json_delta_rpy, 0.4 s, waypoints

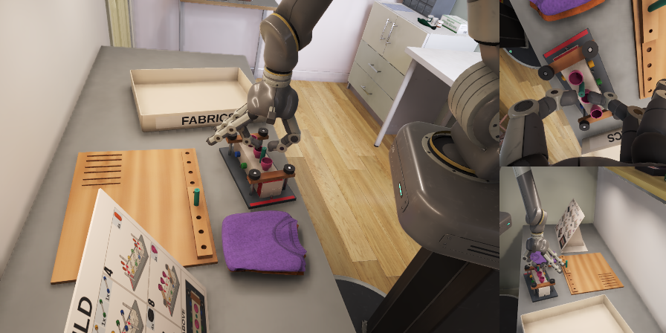R 426 -110 106, -1 0 -100, 100 8 -1, 15, tips 0 -20 158, 30 125 157, 0 18 161, -30 121 160. Camera 367 574 588, 10 -77 -62, -96 -23 14

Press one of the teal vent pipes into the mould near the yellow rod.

{"arm": {"position": {"x": 0.2, "y": 0.0, "z": -0.1}, "grip": 0.01, "thumb": {"thumb_x": 0.0, "thumb_y": 6.7, "thumb_z": 0.1}, "index": {"index_x": 0.0, "index_y": -0.9, "index_z": 0.7}, "middle": {"middle_x": 0.0, "middle_y": -8.6, "middle_z": -0.6}, "ring": {"ring_x": 0.0, "ring_y": 3.7, "ring_z": -3.8}}}
